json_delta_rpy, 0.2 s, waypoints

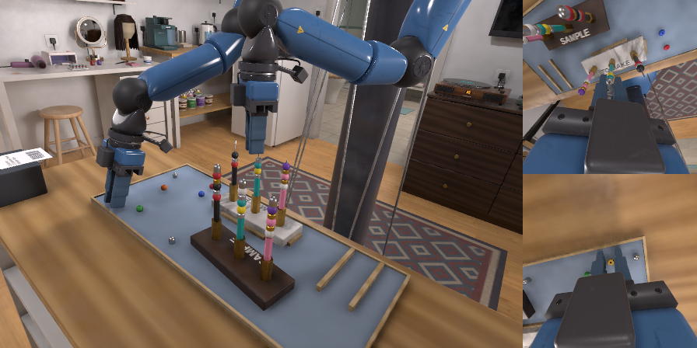R 629 -244 26, 30 -1 -96, -6 -100 0, 19. L 456 -6 180, 4 6 -100, -55 -83 -7, 14. Base. Camera 892 354 404, -71 -55 -45, -64 77 7

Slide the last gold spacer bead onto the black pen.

{"right": {"position": {"x": -0.7, "y": 0.1, "z": 0.3}, "rotation": {"roll": 0.0, "pitch": -0.1, "yaw": 0.0}, "grip": 0.10}, "left": {"position": {"x": 0.1, "y": 0.0, "z": -2.2}, "rotation": {"roll": -0.1, "pitch": -0.1, "yaw": 0.1}, "grip": 0.12}, "base": {"forward": 0.0, "left": 0.1, "turn_left": 0.0}}
